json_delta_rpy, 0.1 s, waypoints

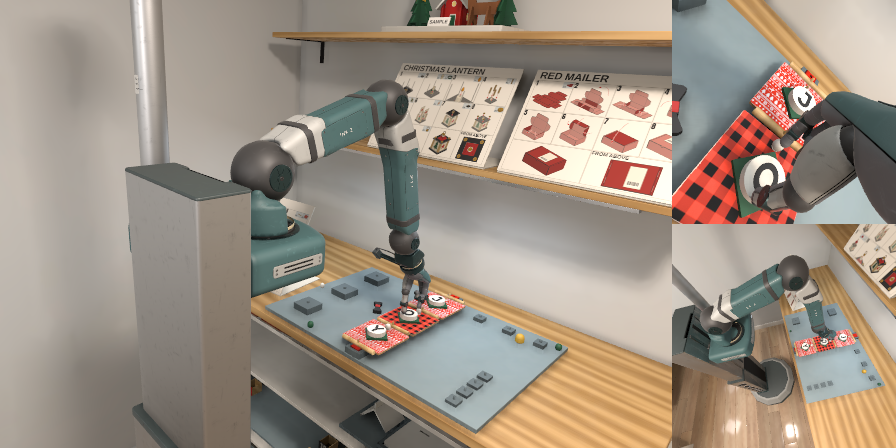R 581 2 950, -12 0 -99, 99 -3 -12, 35, tips 15 11 125, 15 79 125, 6 43 74. Base. Camera -484 -718 1582, 68 66 -30, 71 -70 5

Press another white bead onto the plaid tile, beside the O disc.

{"arm": {"position": {"x": -2.8, "y": -0.4, "z": -16.2}, "rotation": {"roll": 0.0, "pitch": 1.4, "yaw": 0.1}, "grip": 0.38, "thumb": {"thumb_x": 0.0, "thumb_y": -0.3, "thumb_z": 0.0}, "index": {"index_x": 0.2, "index_y": 4.2, "index_z": 1.2}, "middle": {"middle_x": 0.0, "middle_y": 0.0, "middle_z": 0.1}}}
